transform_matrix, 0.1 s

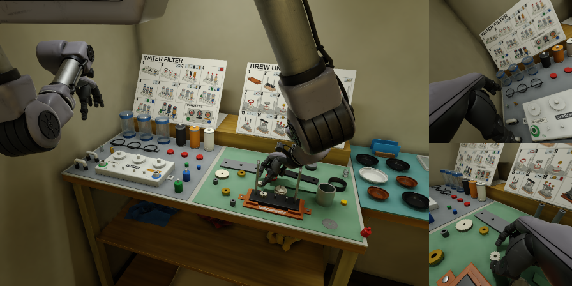R 357 -357 27, -9 49 -87, 100 6 -7, 17, tips 15 24 124, 22 69 126, 5 43 75, -11 40 66, -27 37 60. L 436 224 236, 0 0 -100, -100 0 0, 96, tips 15 12 123, 26 -105 124, 5 -106 125, -16 -106 122, -40 -102 103. Base. Camera -415 -207 569, 88 2 -47, 3 -100 1
right matrix: -0.014 0.996 -0.087 0.357 0.868 0.055 0.494 -0.357 0.496 -0.069 -0.865 0.027; gripper: 0.017; thumb: 0.015 0.024 0.124; index: 0.022 0.069 0.126; middle: 0.005 0.043 0.075; ring: -0.011 0.040 0.066; little: -0.027 0.037 0.060
left matrix: 0.000 -1.000 0.000 0.436 -1.000 0.000 0.001 0.224 -0.001 0.000 -1.000 0.236; gripper: 0.096; thumb: 0.015 0.012 0.123; index: 0.026 -0.105 0.124; middle: 0.005 -0.106 0.125; ring: -0.016 -0.106 0.122; little: -0.040 -0.102 0.103
base: 0.000 0.000 0.000

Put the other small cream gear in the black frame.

right matrix: -0.014 0.996 -0.087 0.357 0.869 0.055 0.491 -0.356 0.494 -0.069 -0.867 0.016; index: 0.023 0.069 0.126; little: -0.027 0.038 0.060
left matrix: 0.000 -1.000 0.000 0.436 -1.000 0.000 0.000 0.224 0.000 0.000 -1.000 0.235
